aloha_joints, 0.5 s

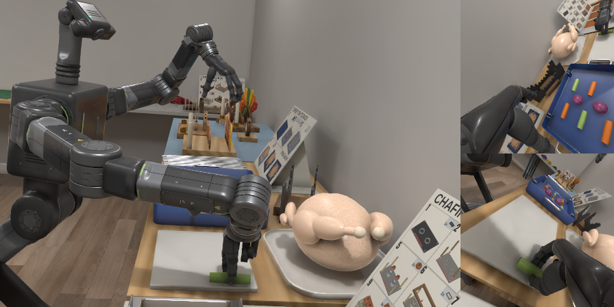R joints 87 48 -84 44 122 -94 -101, 536 -395 886, 0 -1 -100, -13 99 -1, 17, tips 15 30 124, 23 62 125, 6 61 125, -10 40 64, -21 39 58. L joints 105 64 -53 107 96 -98 21, 421 291 1183, 0 0 -100, -91 42 0, 96, tips 15 12 123, 21 -106 124, 4 -106 125, -13 -107 122, -28 -104 102. Torso joints 252. Base. Camera 574 -1347 1349, -6 98 -21, 99 8 8
[1.830, 1.122, -0.921, 1.862, 1.673, -1.713, 0.358, 1.00, 0.015, 0.012, 0.123, 0.021, -0.106, 0.124, 0.004, -0.106, 0.125, -0.013, -0.107, 0.122, -0.028, -0.104, 0.102, 1.519, 0.839, -1.468, 0.773, 2.127, -1.647, -1.763, 0.17, 0.015, 0.030, 0.124, 0.023, 0.062, 0.125, 0.006, 0.061, 0.125, -0.010, 0.040, 0.064, -0.021, 0.039, 0.058, 0.252, 0.000, 0.000, 0.000]

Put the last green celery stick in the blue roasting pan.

[1.830, 1.123, -0.920, 1.863, 1.674, -1.714, 0.359, 1.00, 0.015, 0.012, 0.123, 0.021, -0.106, 0.124, 0.004, -0.106, 0.125, -0.013, -0.107, 0.122, -0.028, -0.104, 0.102, 1.550, 0.852, -1.452, 0.792, 2.126, -1.672, -1.727, 0.01, 0.016, 0.043, 0.120, 0.023, 0.056, 0.123, 0.005, 0.054, 0.122, -0.010, 0.040, 0.059, -0.021, 0.040, 0.054, 0.252, 0.000, 0.000, 0.000]
